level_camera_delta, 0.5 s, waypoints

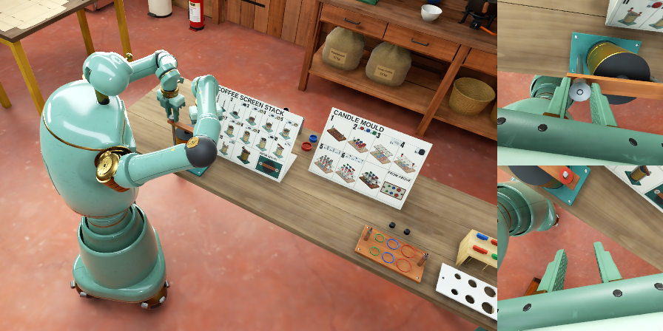R -90 1001 1069, 0 100 0, 96 0 28, 40. L -242 1074 1237, 1 100 0, 81 0 -58, 28. Base. Camera 1290, 5 74 67, 100 -7 0

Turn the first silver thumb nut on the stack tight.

R500500500500501500500 L500503500499500499512 B500500500
